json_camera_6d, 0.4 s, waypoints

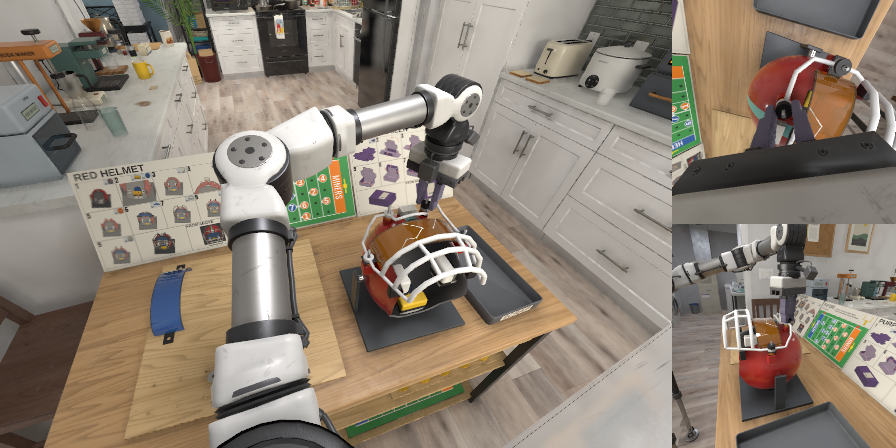R 205 -51 637, 0 73 68, 71 48 -52, 21. Base. Head -25 43. Camera 701, 0 -73 -68
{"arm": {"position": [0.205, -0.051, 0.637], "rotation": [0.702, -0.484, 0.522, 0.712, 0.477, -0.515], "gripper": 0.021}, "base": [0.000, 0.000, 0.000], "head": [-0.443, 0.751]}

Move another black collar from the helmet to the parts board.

{"arm": {"position": [0.204, -0.062, 0.627], "rotation": [0.702, -0.484, 0.522, 0.712, 0.477, -0.515], "gripper": 0.000}, "base": [0.000, 0.000, 0.000], "head": [-0.446, 0.750]}
